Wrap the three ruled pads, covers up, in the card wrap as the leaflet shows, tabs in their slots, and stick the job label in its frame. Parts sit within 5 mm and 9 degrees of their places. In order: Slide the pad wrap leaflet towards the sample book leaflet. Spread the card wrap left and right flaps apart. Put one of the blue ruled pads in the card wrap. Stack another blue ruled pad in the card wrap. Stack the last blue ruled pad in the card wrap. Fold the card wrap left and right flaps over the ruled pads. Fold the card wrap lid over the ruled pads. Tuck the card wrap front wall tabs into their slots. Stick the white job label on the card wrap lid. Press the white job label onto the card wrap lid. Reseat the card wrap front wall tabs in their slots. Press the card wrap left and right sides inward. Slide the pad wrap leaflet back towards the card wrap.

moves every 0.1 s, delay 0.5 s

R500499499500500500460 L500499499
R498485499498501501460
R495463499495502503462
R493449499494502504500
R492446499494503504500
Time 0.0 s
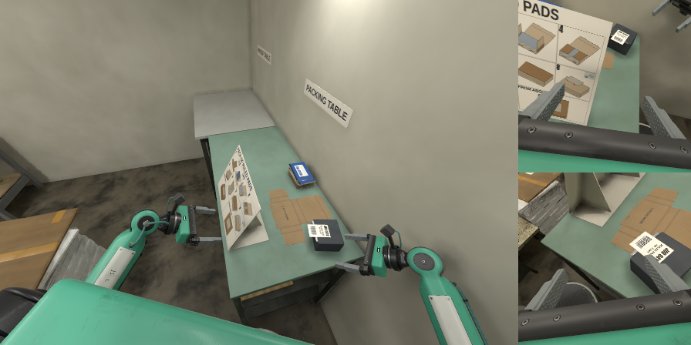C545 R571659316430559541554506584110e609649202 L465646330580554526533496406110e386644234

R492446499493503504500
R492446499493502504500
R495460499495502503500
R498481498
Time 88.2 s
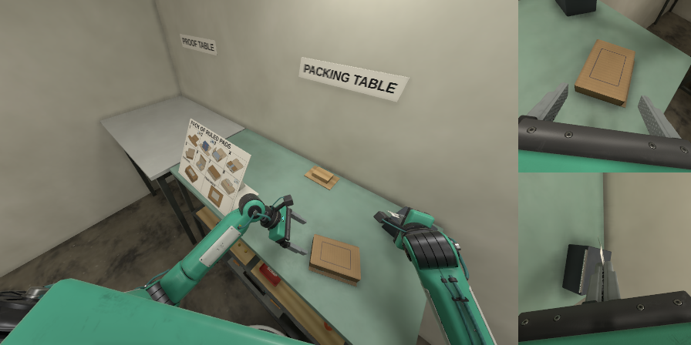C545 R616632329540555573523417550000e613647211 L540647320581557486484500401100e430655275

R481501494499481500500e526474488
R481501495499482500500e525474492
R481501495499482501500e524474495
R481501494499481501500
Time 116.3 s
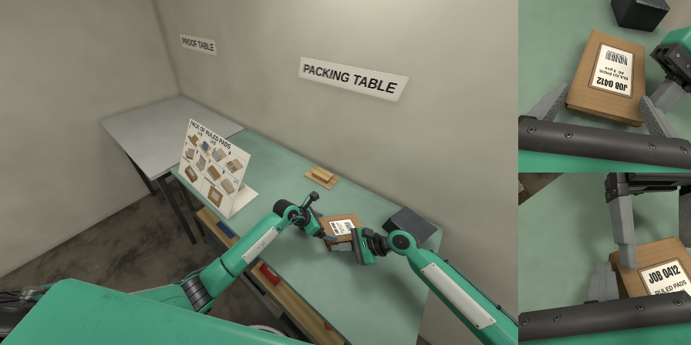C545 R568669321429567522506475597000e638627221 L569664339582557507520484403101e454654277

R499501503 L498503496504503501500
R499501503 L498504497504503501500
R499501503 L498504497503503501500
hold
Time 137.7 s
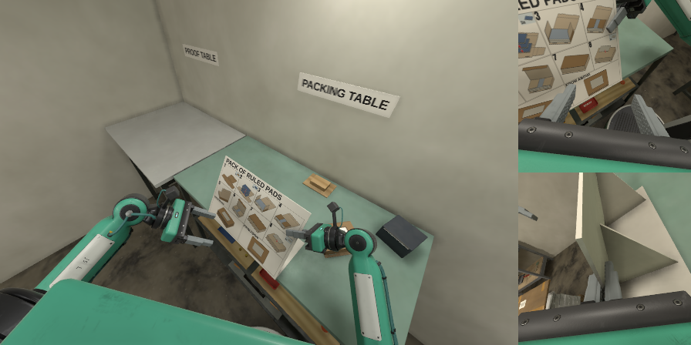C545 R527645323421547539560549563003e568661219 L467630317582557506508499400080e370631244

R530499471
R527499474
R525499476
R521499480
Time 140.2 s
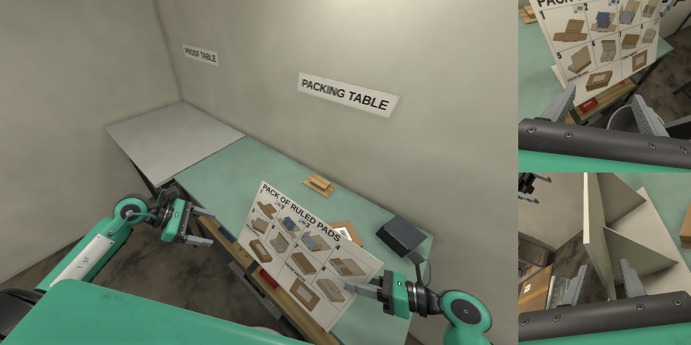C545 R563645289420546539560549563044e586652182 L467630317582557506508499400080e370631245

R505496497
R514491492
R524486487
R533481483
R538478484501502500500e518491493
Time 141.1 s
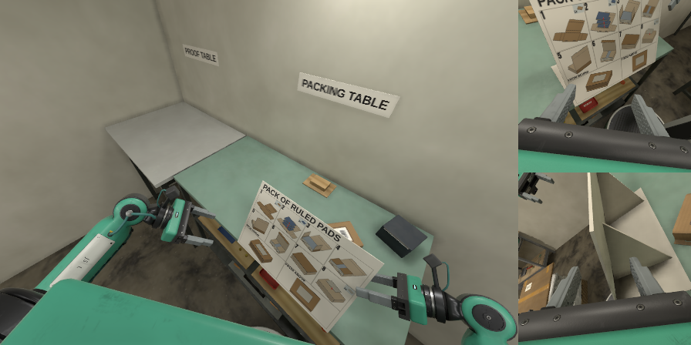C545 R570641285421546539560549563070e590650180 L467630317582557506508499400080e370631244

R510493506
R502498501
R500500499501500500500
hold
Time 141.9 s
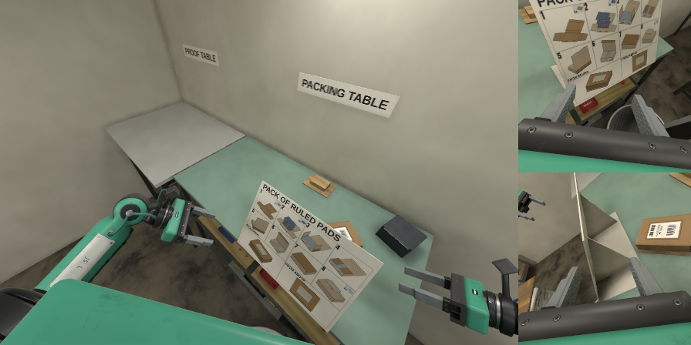C545 R590629285430547555572539558070e596648179 L467630317582557506508499400080e370631245

hold
hold
hold
hold
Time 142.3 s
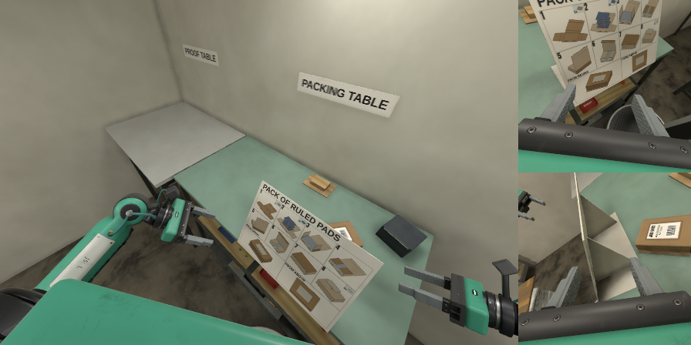C545 R590629285430546555572538558070e596648179 L467630318582557506508499400080e370631245

hold
hold
hold
hold
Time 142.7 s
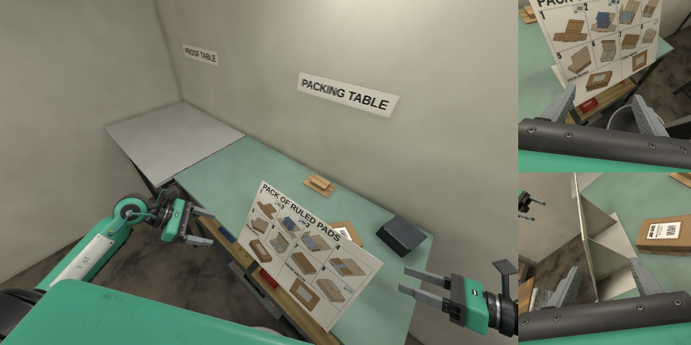C545 R590629285430546555572538558070e596648179 L467630318582557506508499400080e370631245

done
